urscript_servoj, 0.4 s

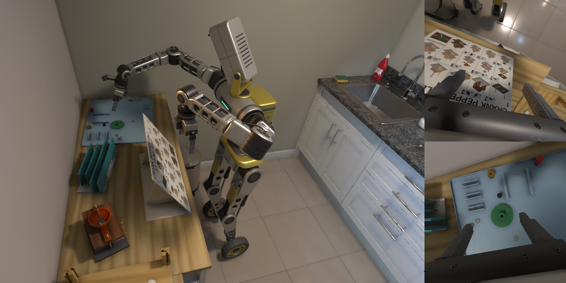R joints 111 57 -121 74 -85 60 27, 578 -433 168, 37 -7 -93, -19 -98 0, 89. L joints 131 45 -101 108 -57 99 -117, 364 174 344, 0 0 -100, 0 100 0, 110. Torso joints 480. Base. Camera 638 929 1047, -35 -67 -66, -92 39 8
servoj([1.9309, 0.9906, -2.1185, 1.2872, -1.4848, 1.0494, 0.4681]) # right
rq_move(48) # right
servoj([2.2848, 0.7858, -1.7559, 1.8918, -0.9949, 1.7242, -2.0365]) # left
rq_move(0) # left
set_torso([0.480])
set_base([0.000, 0.000, 0.0000])

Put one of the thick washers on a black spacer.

servoj([1.8924, 1.0148, -2.1035, 1.2721, -1.4254, 1.0705, 0.2835]) # right
rq_move(62) # right
